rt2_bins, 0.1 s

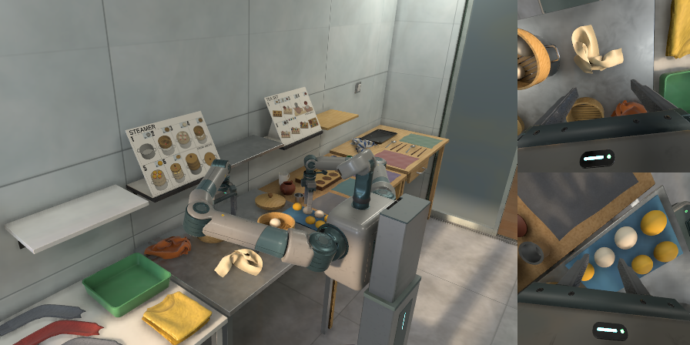R 568 -416 53, 0 0 -100, -73 68 0, 70. L 595 208 206, 0 0 -100, 0 100 0, 128. Base. Camera -549 1257 1126, 61 -68 -40, -74 -67 1

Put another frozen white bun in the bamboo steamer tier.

0 128 128 122 128 128 128 115 128 128 128 128 128 128 0 128 128 128
